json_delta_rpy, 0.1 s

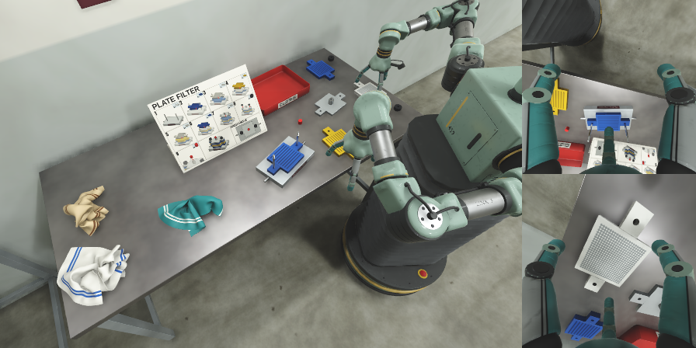R 182 -529 64, 0 0 -100, 84 54 0, 135, tips 0 -77 148, 65 37 149, -65 38 149. L 443 56 211, 0 0 -100, 22 98 0, 142, tips 0 82 147, 71 -41 147, -71 -41 147. Base. Camera 705 561 913, 3 -57 -82, -100 2 -5

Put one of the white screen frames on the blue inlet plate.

{"right": {"position": {"x": 0.6, "y": 0.0, "z": -8.0}, "grip": 0.78, "thumb": {"thumb_x": 0.0, "thumb_y": 10.1, "thumb_z": 1.9}, "index": {"index_x": -13.7, "index_y": -7.2, "index_z": 2.3}, "middle": {"middle_x": 13.6, "middle_y": -7.1, "middle_z": 2.2}}}
